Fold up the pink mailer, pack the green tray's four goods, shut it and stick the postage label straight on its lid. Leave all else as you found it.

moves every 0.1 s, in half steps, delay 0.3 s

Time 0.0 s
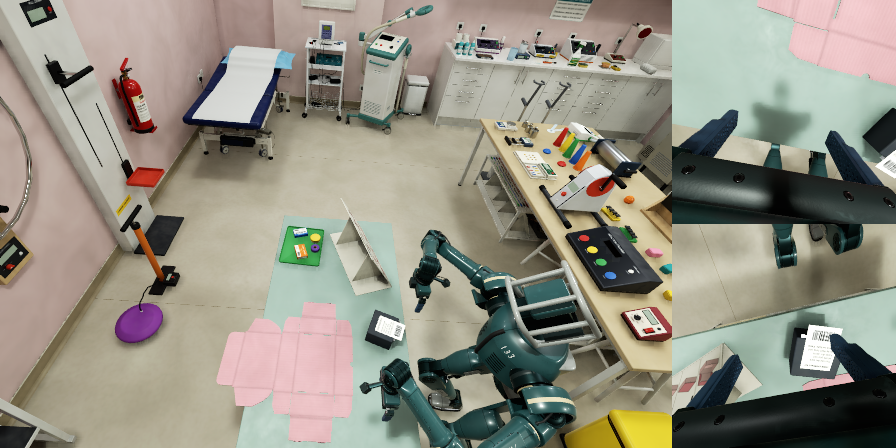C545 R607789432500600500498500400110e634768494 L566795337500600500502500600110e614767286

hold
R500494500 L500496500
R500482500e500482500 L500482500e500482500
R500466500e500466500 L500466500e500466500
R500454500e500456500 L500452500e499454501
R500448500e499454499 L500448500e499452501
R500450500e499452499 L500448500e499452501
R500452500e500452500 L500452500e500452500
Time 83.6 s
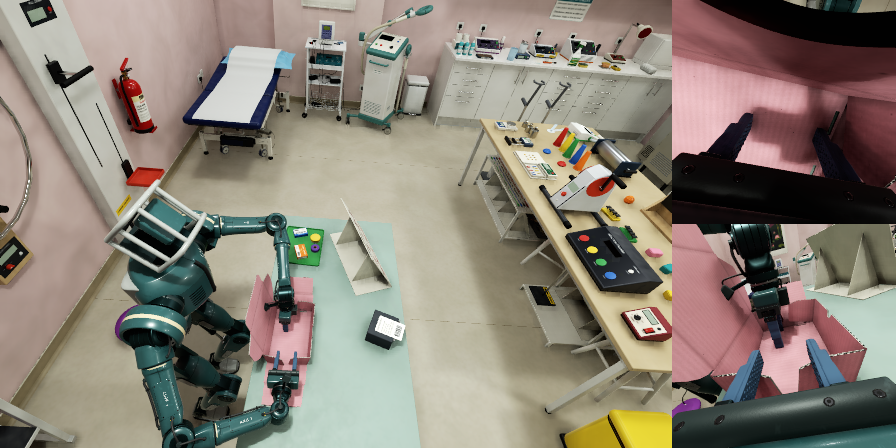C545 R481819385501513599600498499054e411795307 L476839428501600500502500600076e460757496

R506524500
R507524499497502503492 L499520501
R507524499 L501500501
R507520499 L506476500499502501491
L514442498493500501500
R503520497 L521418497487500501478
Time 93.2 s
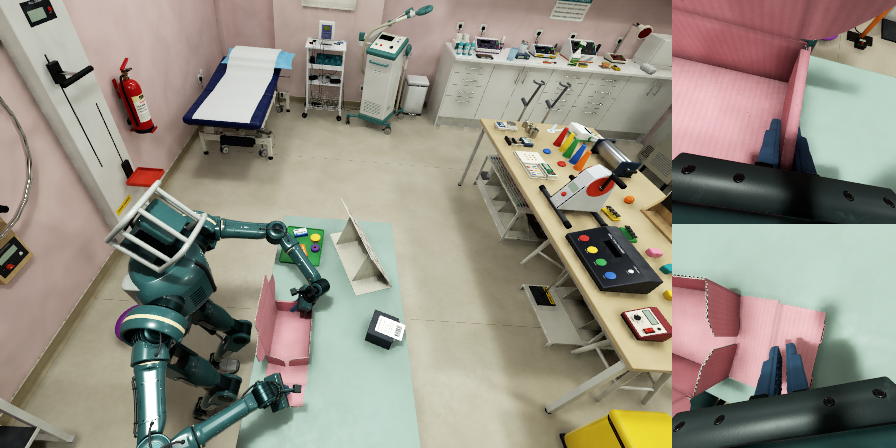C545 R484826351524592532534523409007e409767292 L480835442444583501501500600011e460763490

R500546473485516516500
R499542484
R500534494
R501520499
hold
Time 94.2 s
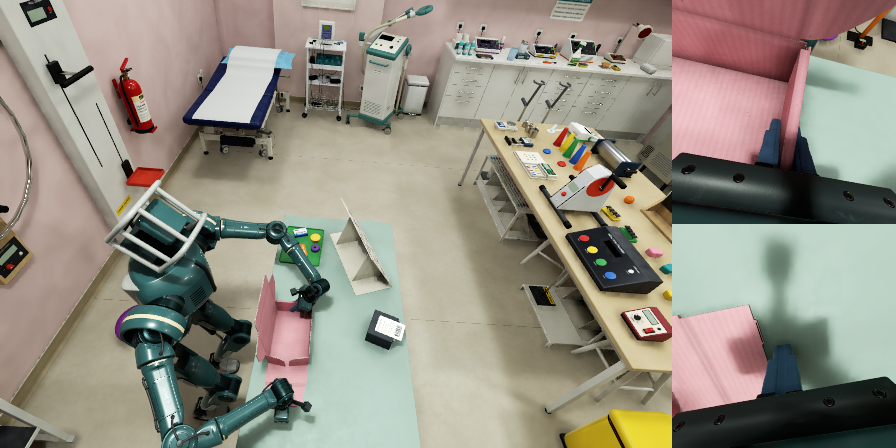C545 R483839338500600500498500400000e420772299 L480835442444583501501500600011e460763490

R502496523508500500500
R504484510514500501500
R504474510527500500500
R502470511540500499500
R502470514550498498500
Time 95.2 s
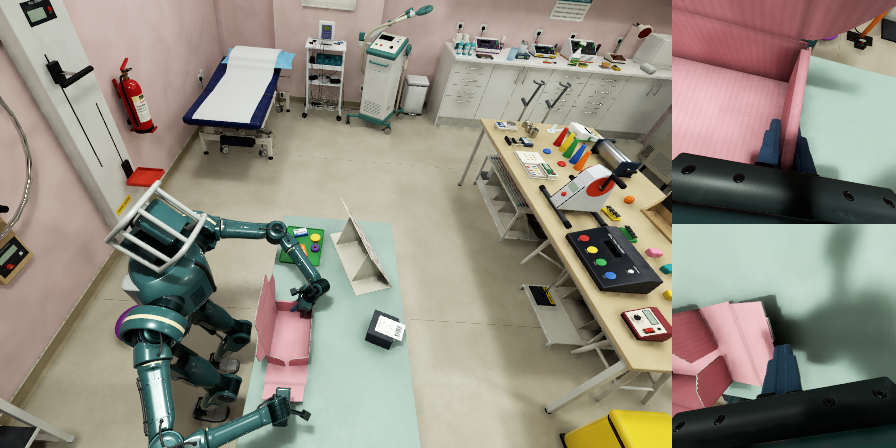C545 R483831344501592540498540409000e414770295 L480835442444583501501500600011e460763490

R503492545528500499509
R505462536511500498519
R504450537
R503454545501500501523
R504464553
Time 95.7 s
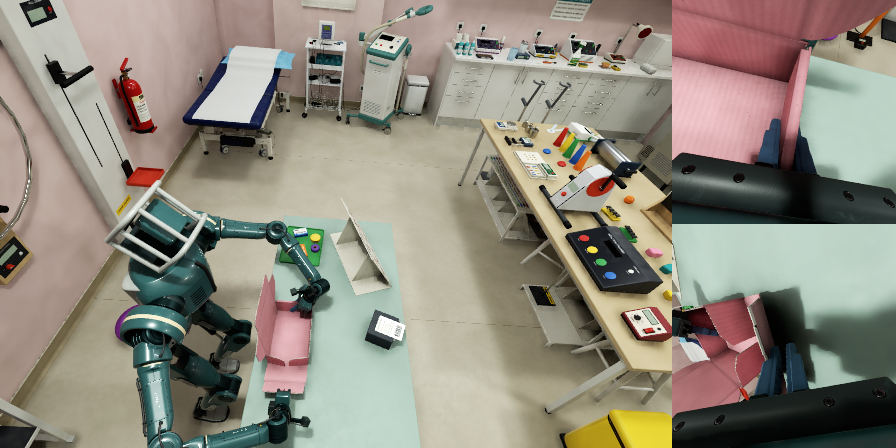C545 R483828352502571570499570429009e411774295 L480835442444583501501500600011e460763490

R505470560500500500523
R504482564497500500500
R504490567496500501517
R504500564490500501500
R504508561486500502496
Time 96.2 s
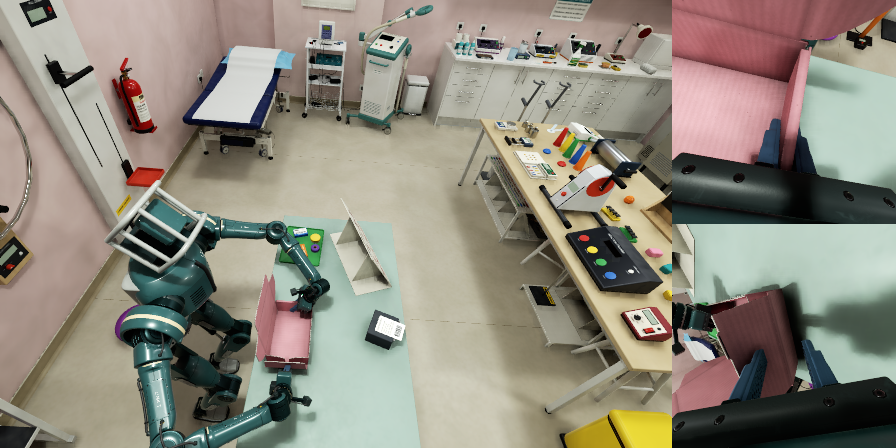C545 R484817366502571570499570429049e414772295 L480835442444583501501500600011e460763490

R498518555478500509500
R496524547472498517491
R494528538465496524500
R490532525459494529497
R491532514453492531500
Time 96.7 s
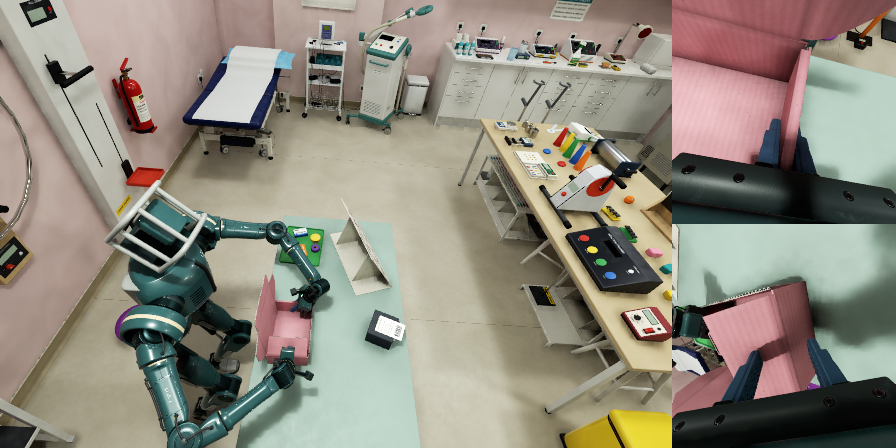C545 R483818382499580560496560420052e423774301 L480835442444583501501500600011e460763490

R490534504450488534494
R489534497454486536500
R488536492457484536500
R485538486460482536500
R488536484463482533497e540494577
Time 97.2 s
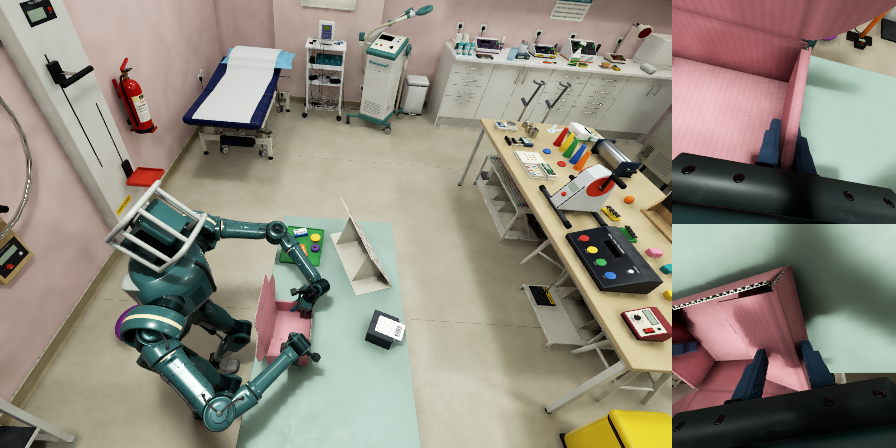C545 R481824386473593523492522403041e442773317 L480835442444583501501500600011e460763490

R488534487471484531500e532488568
R490530492483490526483e523488552
R492522494499500517500e509494519
R495514494510506508490e498492489
R495514491512508505490e493498477
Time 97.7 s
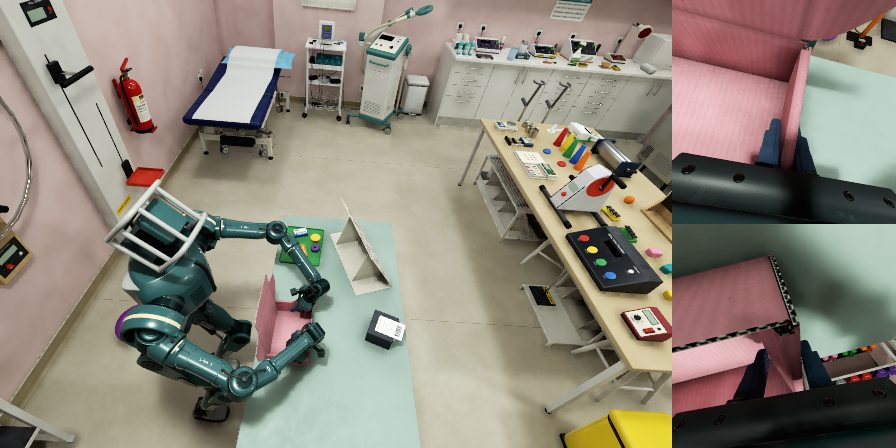C545 R477832384445583489505490401035e454772337 L480835442444583501501500600011e460763490

R495510488511508503490
R496508487504504502490
R498508489499500501491
R498508491496500501492
R499508493499500501493
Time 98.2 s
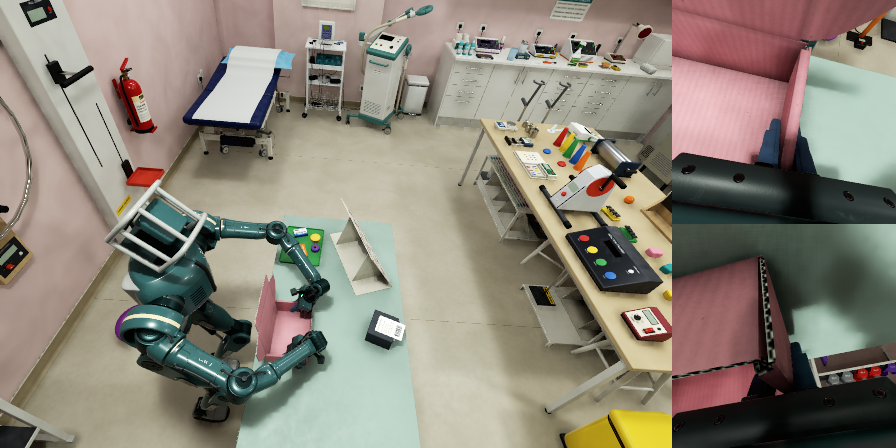C545 R476833383440580502498501400016e454770336 L480835442444583501502500600011e460763490

R499508496499500501495
R499508496499500501495
R500508497499500501495
hold
hold
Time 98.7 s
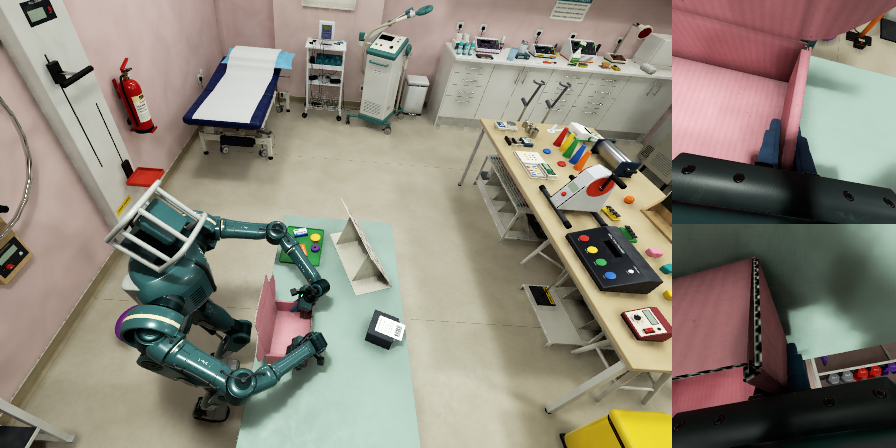C545 R476833382440580502498500400009e453770335 L480835442444583501502500600011e460763489

R500516497
R499524496
R499530496
R499534496500500500514
R499534496 L489522502499500511500
R497532497500500503500
R496526496500500506490
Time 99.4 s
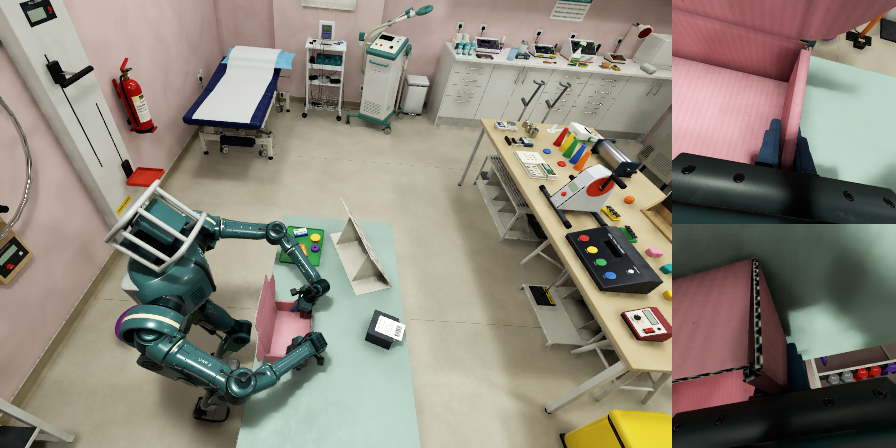C545 R476833382440580501498500400009e453770336 L480835442444583501502500600011e460763489

hold
R495524497
hold
hold
hold
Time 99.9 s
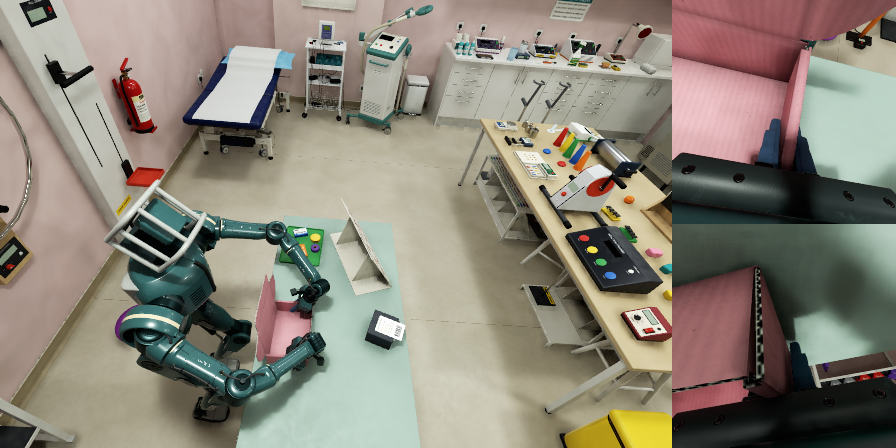C545 R477835382444583501498500400012e453770334 L480835442444583501502500600011e460763489

L489522502499500511507
R493520495499500511495 L489518502499500511509
R493512495 L490506504
R493502495499500511497 L490490504
R493498498 L496462501500500500500e500470518
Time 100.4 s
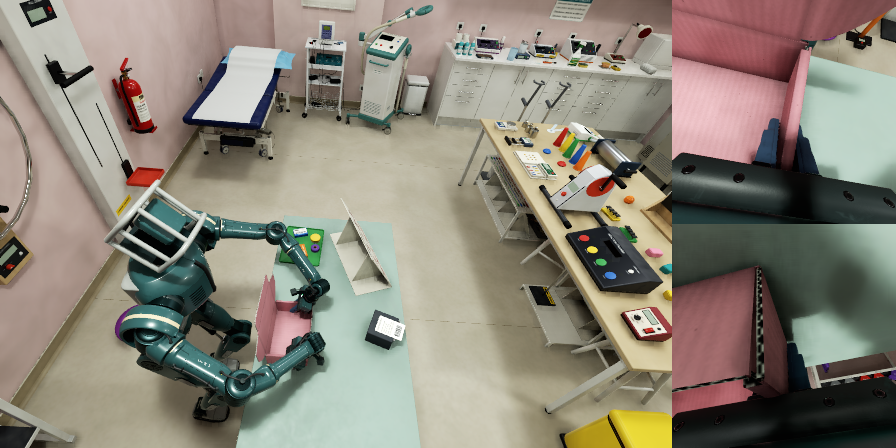C545 R477835382444583501498500400010e453770334 L480835442444583501502500600019e460763489

R493498498 L506432500498500486500e500440535
L516412499499500474500
R497502500 L521408503499502469504
R505504506500490506500 L523420517497506476500
R512504513500480506500 L524438535496510487507
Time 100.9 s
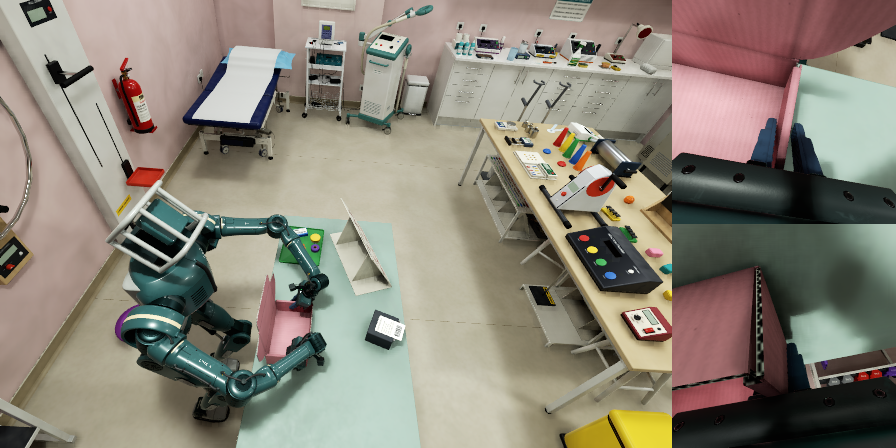C545 R477834382442581501498500400009e453770334 L480825442448586501502500600020e460757493

R519506521501474504500 L527454569496516490500
R520506522500472503500 L530464597496520490507
R519508524500470503500 L526482616495522488500
R519508524500470503500 L524496626495522488507
R517508522500474503500 L523506630496522487500
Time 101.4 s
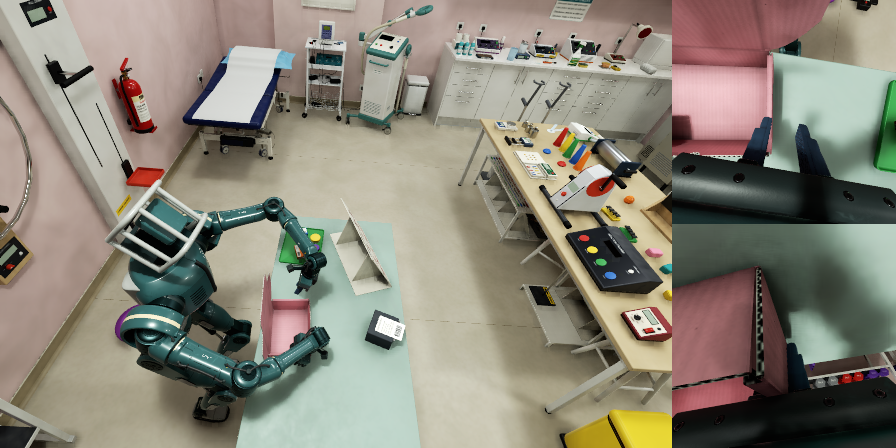C545 R480834384441581493512500401009e455770341 L486807453465594502511502599035e457743505

R513508518500480506508 L523508630496522487507
R505506509500486506500 L521512631496520487500e448498565
R500504503500494503506 L520516627496520487507
R499492501 L517518627498522489500
R499476501 L517518627496522490507
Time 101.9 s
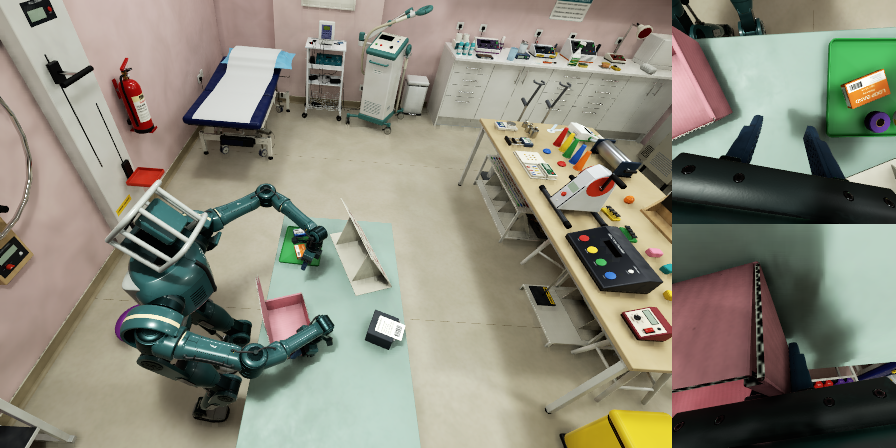C545 R485834390444581481533500405017e458769355 L492806487477597504531504595052e445742525

R504460504502500493500e504468480 L516520628495522488500
R511446506507500483500 L517520627495522486506
R515428508511500474500 L515518618496520487500
R520420504512500468500 L513516610498518489504
R521440484510500475500 L511516593498516491500
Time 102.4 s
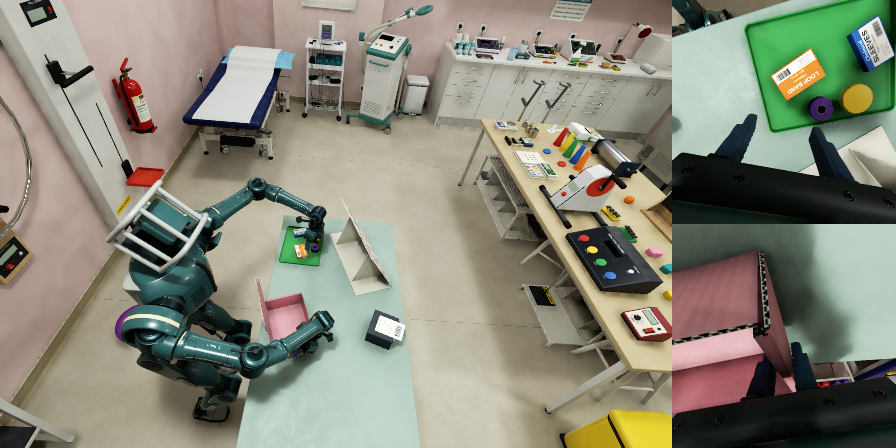C545 R485828390447583480534499406019e459766354 L497811521488599502550504587070e433744538

R523470460507500483504 L510514580498514491500
R530484441506500486500 L509510561499510493500
R534482430507500483500 L507508550500508494500
R532480428508500482497 L504504529
R531482432505500482500 L501502510499502499505
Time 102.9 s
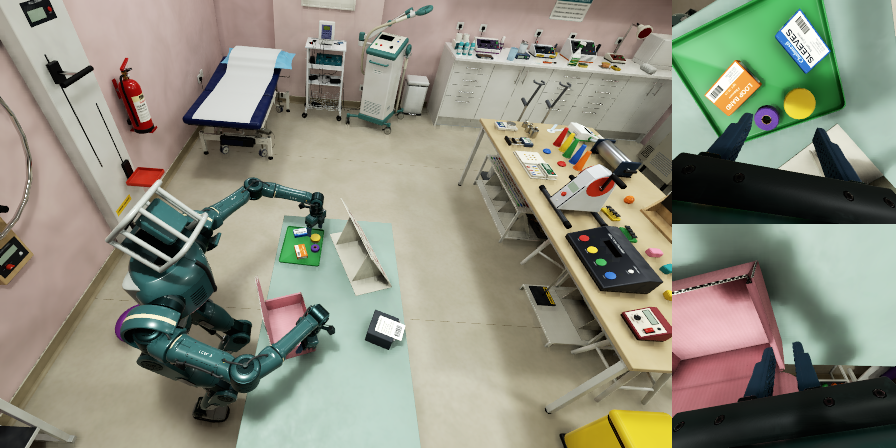C545 R491813385467594488534500406023e457755340 L500815547498600500562501578076e427748543

R527484441505500485500
R524486446505500488500
R521488457503500489500 L501500499501500501497
R517490466502500490500
R510494481502500496504 L500500500500500500500
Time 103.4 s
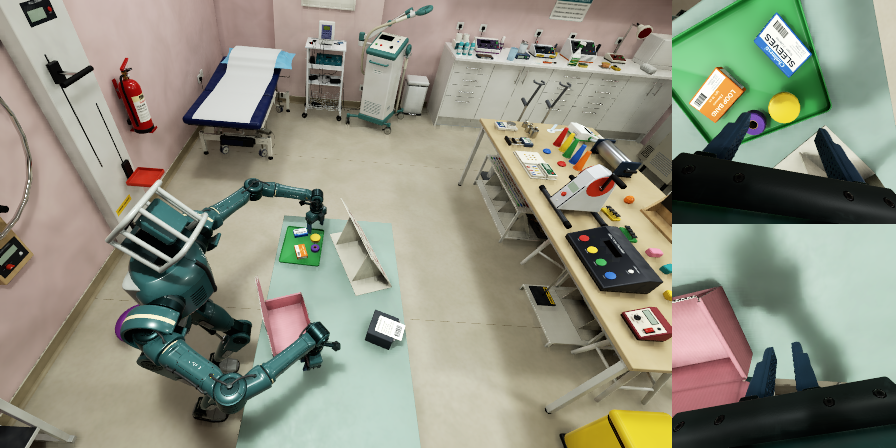C545 R499808368482598494534500406020e451751325 L500815552500600500565500576081e427749543

hold
R500502500500500500500
R500502500500500500497
hold
hold
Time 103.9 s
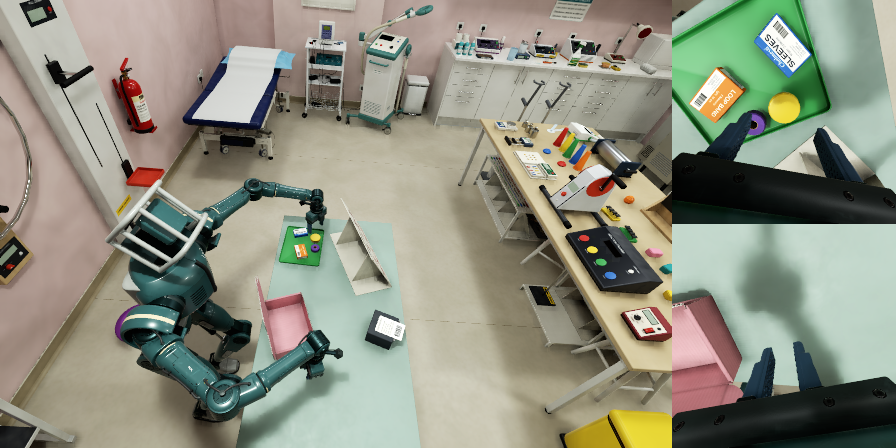C545 R502807362487599495534500406024e448750320 L500815552500600500565500576078e427749543

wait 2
R499500501
L497500500
R499498501 L496498498
hold
L500500500
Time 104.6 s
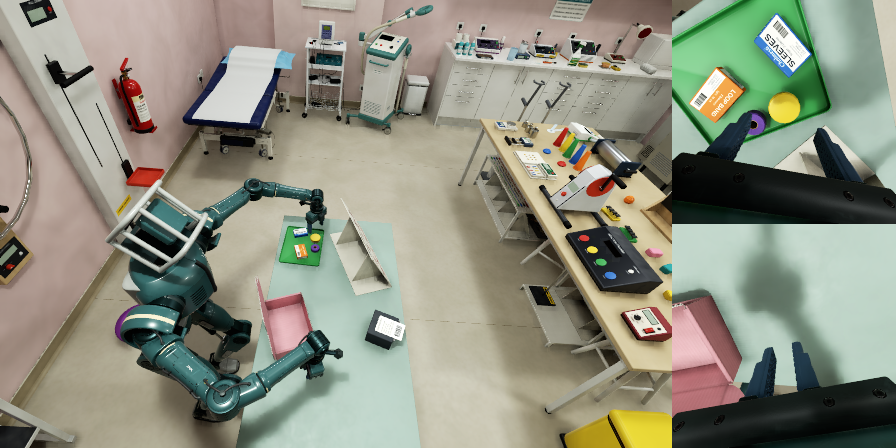C545 R502807362487599495534500406021e448750320 L500815552500600500565500576078e427749543

hold
L500502500
L500518500
L503540500
L504558502500502500500
L504564502
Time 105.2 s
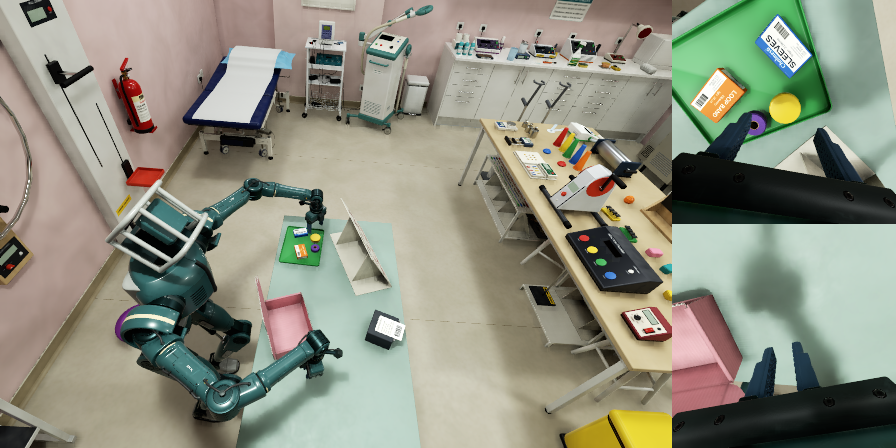C545 R502806362487599495534500406021e448750320 L500815551500600500565500576078e427749543

L503558500
L500548500
L500536500
L500524500500500500484
L500512500
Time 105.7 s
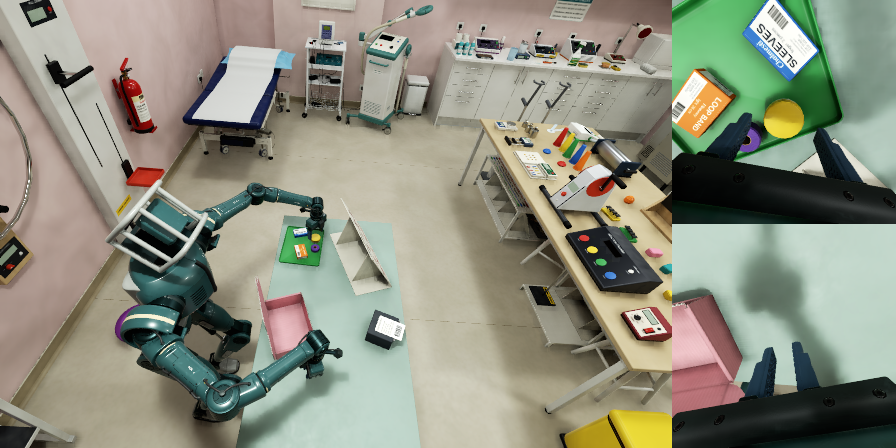C545 R502807362487599495534500406021e448750320 L501829552499600500565500576078e430754541

L500506500500500500473
L500504500
hold
hold
L500500500
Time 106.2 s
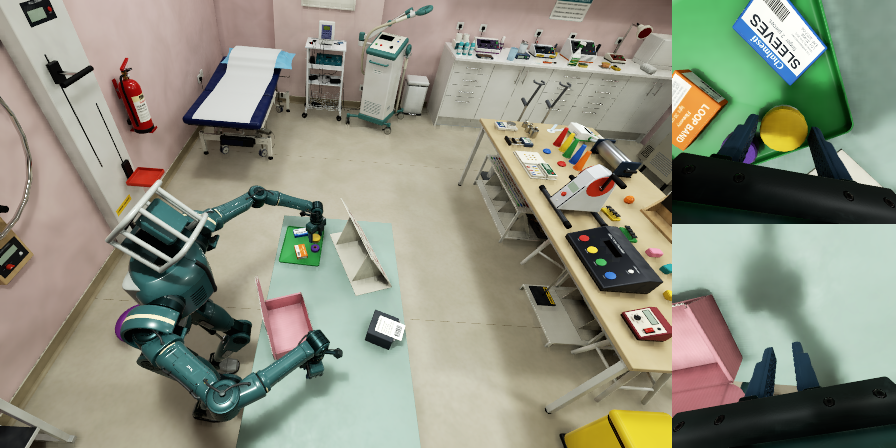C545 R502807362487599495534500406021e448750320 L501835552500600500565500576058e431757540

L500500500500500500491
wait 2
L500478500e496484504
L500454497e491472508
L495430486
L488424465500496500500
L475440434500490500500
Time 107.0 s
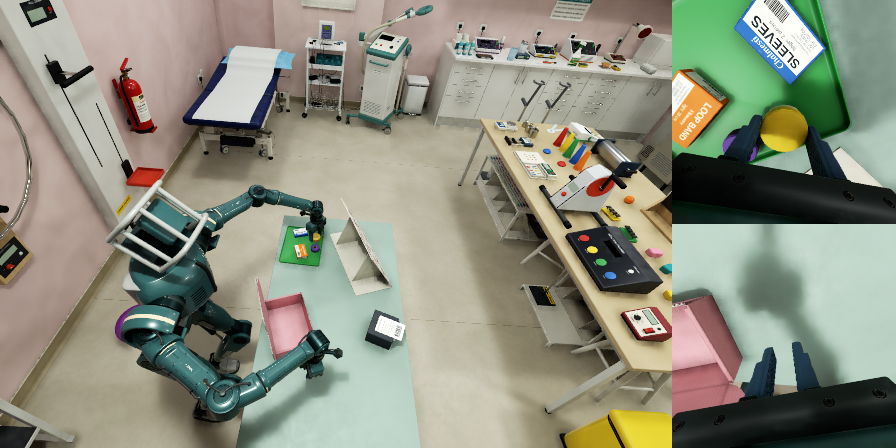C545 R502807362487599495534500406021e448750320 L501832552500600500565500576054e431756540

L467462403500486500500
L462478389500484500500
L461482385500484500500
L458486384499484501500e496486501
L460486383499484501500
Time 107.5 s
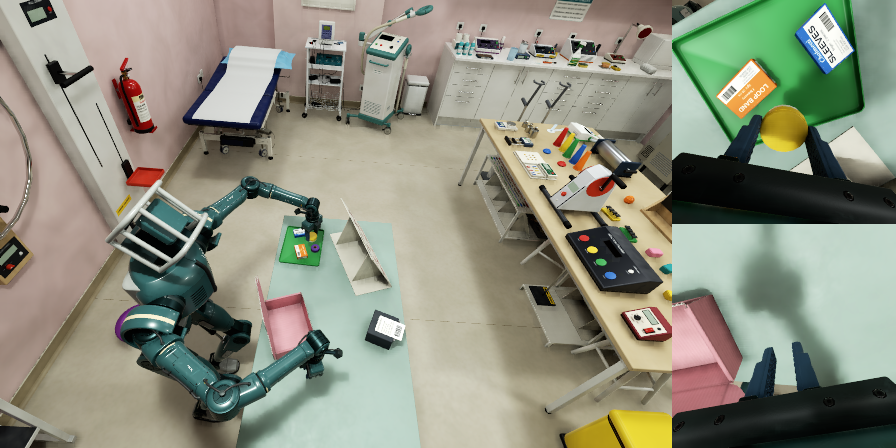C545 R502807362487599495534500406021e448750320 L495817535500600500559499581054e423748545

L461486385499486501500
R500500500 L461486385499486501500
L458486382497484500500
L458484382499484499500
L459486386499484501500e546482467
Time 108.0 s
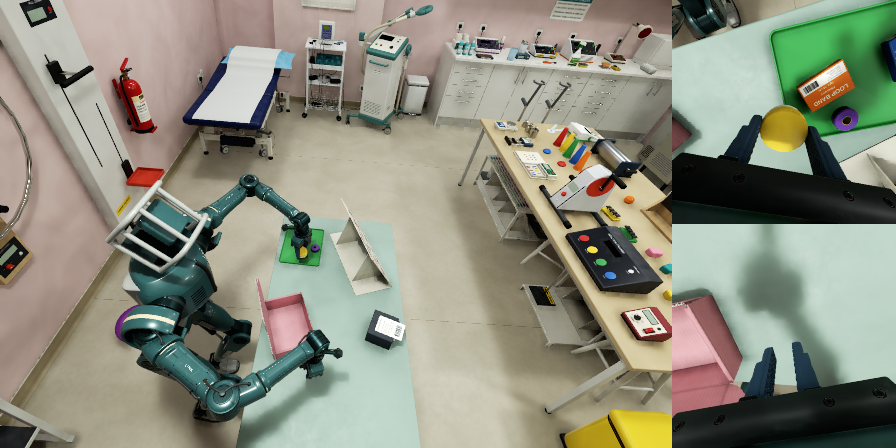C545 R502807362487599495534500406021e448750320 L484813505500600501547499588054e422745546

L462486383499484501500
L475488383499484501500
L488492379499484501500
L511496380500484500500
L529500383499484499500e572492403
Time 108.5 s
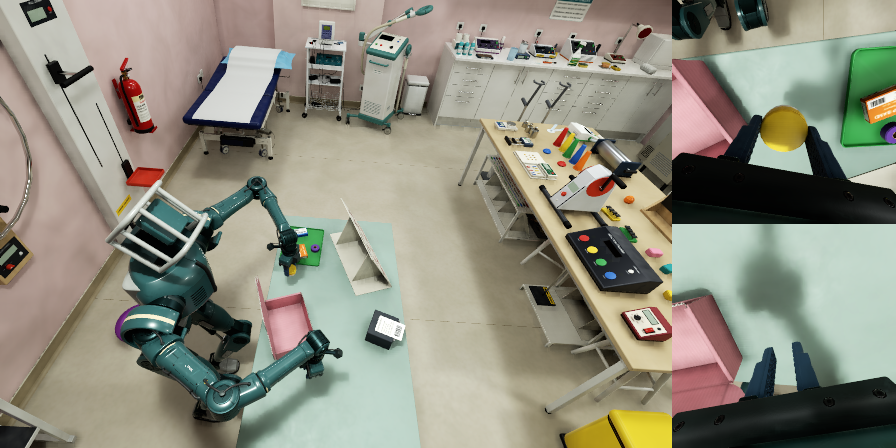C545 R502807362487599495534500406021e448750320 L474810474500600500534500594054e433742538

L538500380497484500500e565496396
L540502383497484500500e555500391
L540508386500484500500
L538518393500486500500
L530544419499490499500
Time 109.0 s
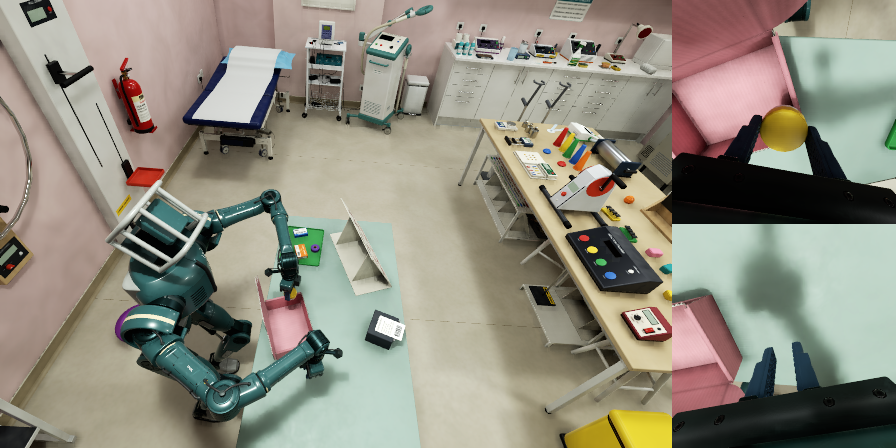C545 R502807362487599495534500406021e448750320 L479809442499600500520500598054e452740514

L518572454499494499500
L510582481
L504576496
L501564501
L499550501
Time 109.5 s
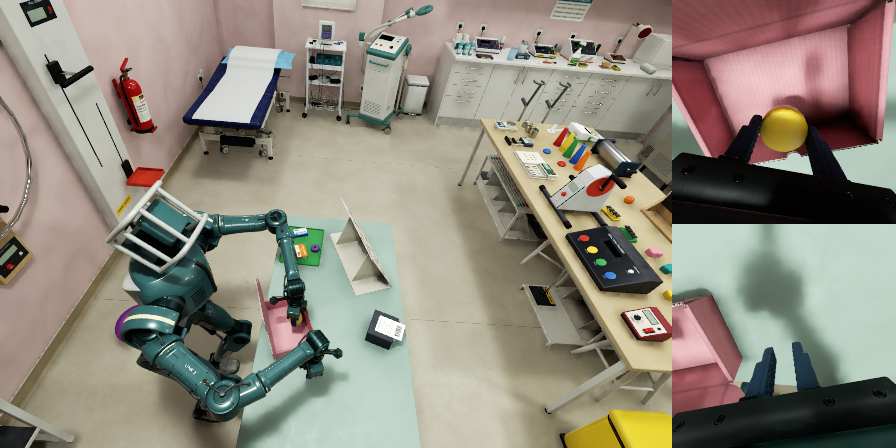C545 R502807362487599495534500406021e448750320 L486820421499600500510500600054e461746490

L500536500
L501522501500500500515
L501510501500500500512
hold
hold
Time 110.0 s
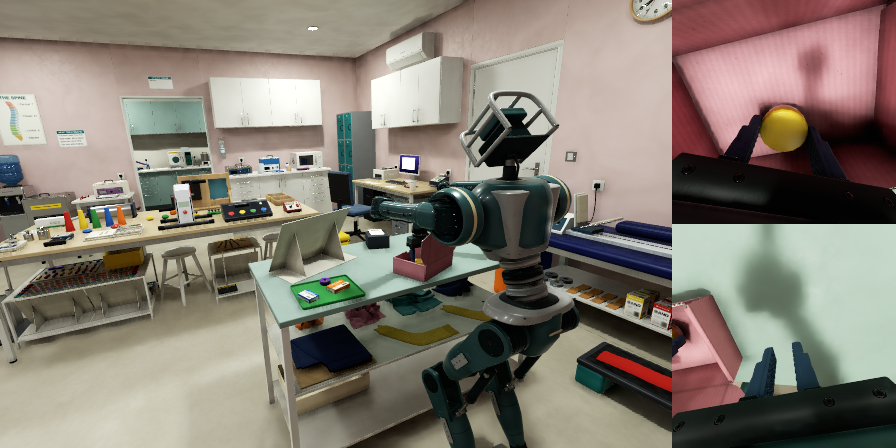C514 R635609648510599490570500571021e696553617 L589637608500600500406500466055e540557557

hold
hold
L500498500
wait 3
L500470500
L498436499
